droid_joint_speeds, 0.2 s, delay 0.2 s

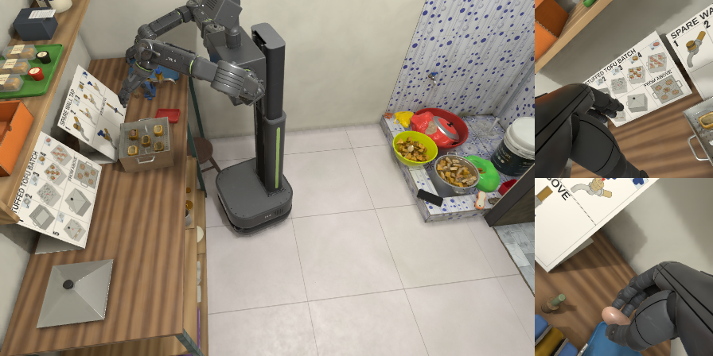R joints 104 98 -110 118 54 -57 42, 443 -482 171, 3 -13 -99, 97 -24 6, 15, tips 13 25 105, 20 53 105, 5 53 105, -8 34 52, -18 33 47. L joints 151 39 -122 108 104 -70 62, 488 140 436, 0 0 -100, -100 0 0, 81, tips 13 10 103, 18 -89 104, 3 -90 105, -11 -90 102, -24 -88 86. Torso joints 740. Base. Camera 476 1242 1266, -25 -55 -80, -91 42 0

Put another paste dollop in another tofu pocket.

[-0.12, -0.57, 0.10, 0.14, 0.08, -0.26, 0.41, 0.99, 0.000, 0.000, 0.000, 0.000, 0.000, 0.000, 0.000, 0.000, 0.000, 0.000, 0.000, 0.000, 0.000, 0.000, 0.000, 0.00, 0.00, 0.00, 0.00, 0.00, 0.00, 0.00, 0.00, 0.000, 0.000, 0.000, 0.000, 0.000, 0.000, 0.000, 0.000, 0.000, 0.000, 0.000, 0.000, 0.000, 0.000, 0.000, 0.000, 0.000, 0.000, 0.00]
